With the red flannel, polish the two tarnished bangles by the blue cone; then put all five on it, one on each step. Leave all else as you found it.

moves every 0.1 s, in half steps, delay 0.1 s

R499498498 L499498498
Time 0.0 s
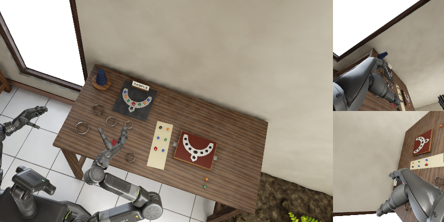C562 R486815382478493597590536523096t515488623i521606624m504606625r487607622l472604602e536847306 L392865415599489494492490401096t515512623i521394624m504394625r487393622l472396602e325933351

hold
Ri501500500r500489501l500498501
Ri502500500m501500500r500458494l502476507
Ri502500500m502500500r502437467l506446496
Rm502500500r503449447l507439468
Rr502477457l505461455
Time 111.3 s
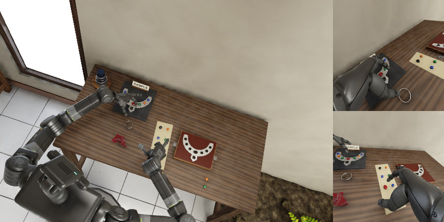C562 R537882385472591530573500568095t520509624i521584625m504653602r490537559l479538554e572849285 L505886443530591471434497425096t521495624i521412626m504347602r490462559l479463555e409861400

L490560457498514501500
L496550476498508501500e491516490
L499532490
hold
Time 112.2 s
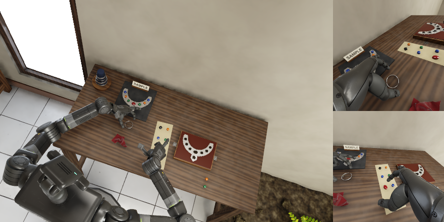C562 R537882385472591530573500568095t520509624i521584625m504653602r490537559l479538554e572849285 L503900433527591467426497433096t521495624i521412626m504347602r490462559l479463555e404868395

L498516499501500498500
L496528499
L496528499
L496524501
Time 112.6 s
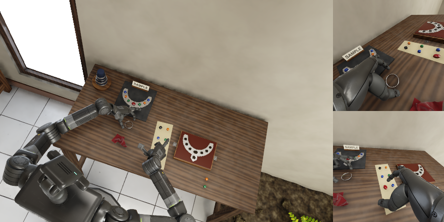C562 R537882385472591530573500568095t520509624i521584625m504653602r490537559l479538554e572849285 L503904433527590467426498433096t521495624i521412626m504347602r490462559l479463555e404870394

L498522499
L498518499
hold
hold
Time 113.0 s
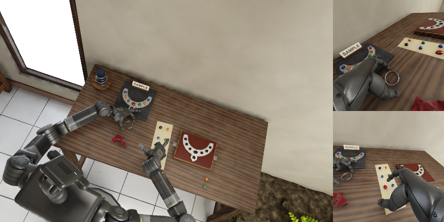C562 R537882385472591530573500568095t520509624i521584625m504653602r490537559l479538554e572849285 L503909433527590467426498433096t521495624i521412626m504347602r490462559l479463555e404871393

Li501500499
hold
Lt499479500i500507500
Li500513501
Li500512501
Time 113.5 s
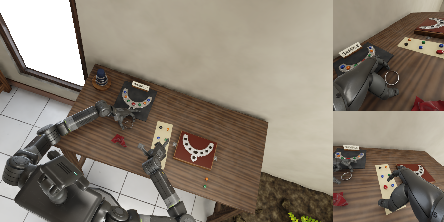C562 R537882385472591530573500568095t520509624i521584625m504653602r490537559l479538554e572849285 L503909433527590467426498433090t520486625i521415625m504347602r490462559l479463555e404871393

Lt500493500i500513500
Lt501491499i500515499
Lt501486498
Lt502480497
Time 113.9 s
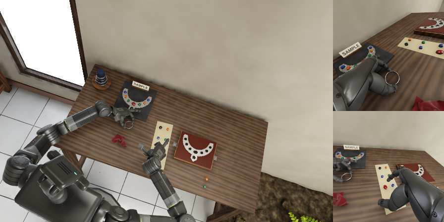C562 R537882385472591530573500568095t520509624i521584625m504653602r490537559l479538554e572849285 L503909433528590467426498433081t520480626i522423627m504347602r490462559l479463555e404871393

Lt502476494
Lt502472492
hold
hold
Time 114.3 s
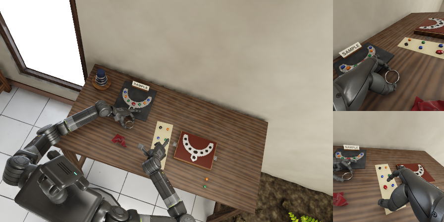C562 R537882385472591530573500568095t520509624i521584625m504653602r490537559l479538554e572849285 L503909433528590467426498433077t521474625i522418627m504347602r490462559l479463555e404871393

hold
hold
hold
L498480501500498500500
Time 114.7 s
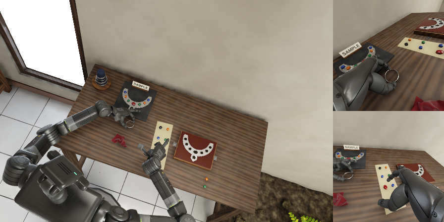C562 R537882385472591530573500568095t520509624i521584625m504653602r490537559l479538554e572849285 L503909433528590468426498433076t521472624i522416627m504347602r490462559l479463555e404871393

L495460505
L482440524502490499500
L466436542502480499500
L450440561500470500500
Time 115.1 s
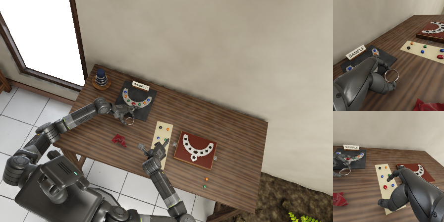C562 R537882385471591530573501568095t520509624i521584625m504653602r490537559l479538554e572849285 L501901436529591470429499429075t521471624i522415627m504347602r490462559l479463555e403869394

L443450574500466500500
L441454578500462500500
L441456578500462500500
L441456578500462500500
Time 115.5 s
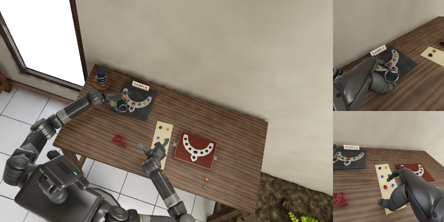C562 R537882385472591530573500568095t520509624i521584625m504653602r490537559l479538554e572849285 L490891452536591477449499414075t521471624i522415627m504347602r490462559l479463555e397866398

L439456579500462500500
L441456578500462500500
L441456580500462500500
L441456578500462500500
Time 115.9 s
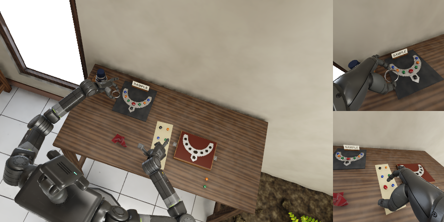C562 R537882385472591530573500568095t520509624i521584625m504653602r490537559l479538554e572849285 L478882469541591488474498403075t521471624i523415627m504347602r490462559l479463555e394861401

L441456578502462499500e497464519
L441460578502464499500
L439468581500468500500
L441482578500476500500
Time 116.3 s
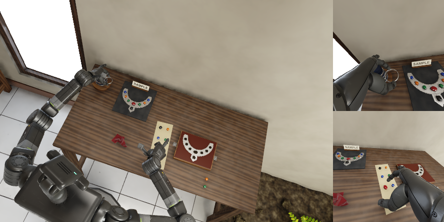C562 R537882385472591530573500568095t520509624i521584625m504653602r490537559l479538554e572849285 L466874486543590499500499400075t521471624i522415627m504347602r490462559l479463555e394854405

L447496573501486502500
L460504557
L473506537
L486504516
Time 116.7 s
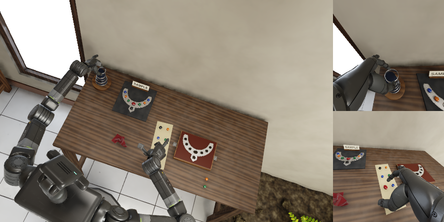C562 R537882385472591530573500568095t520509624i521584625m504653602r490537559l479538554e572849285 L457874499542591502508498400075t521471624i523415627m504347602r490462559l479463555e397847408

hold
L499498498502498499500
hold
hold
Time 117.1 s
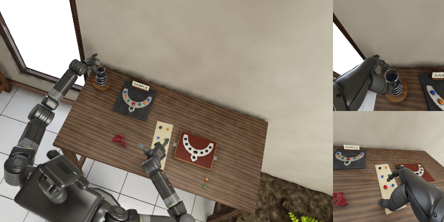C562 R537882385472591530573500568095t520509624i521584625m504653602r490537559l479538554e572849285 L456874501542591503509499400075t521471624i522415627m504347602r490462559l479463555e397846408

hold
hold
L497506497504502501500
L496516493506502500500
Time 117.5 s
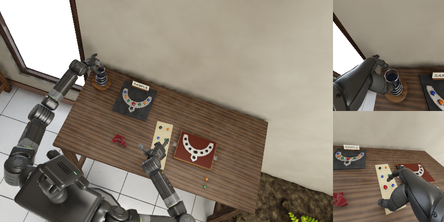C562 R537882385472591530573500568095t520509624i521584625m504653602r490537559l479538554e572849285 L456874501542591503509499400075t521471624i523415627m504347602r490462559l479463555e397846408

L496524493
L497526497
L498526501
L499524498
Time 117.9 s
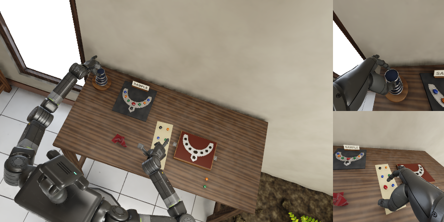C562 R537882385472591530573500568095t520509624i521584625m504653602r490537559l479538554e572849285 L455880500542591505508502400075t521471624i522415627m504347602r490462559l479463555e396850407

L499514498
L499504498
hold
L498498499501500502500
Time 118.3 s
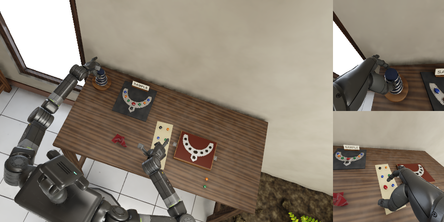C562 R537882385472591530573500568095t520509624i521584625m504653602r490537559l479538554e572849285 L455883500542591505508502400075t521471624i523415627m504347602r490462559l479463555e396851406

hold
L499498498
Lt501517500i497497498
Lt503527499i496493497
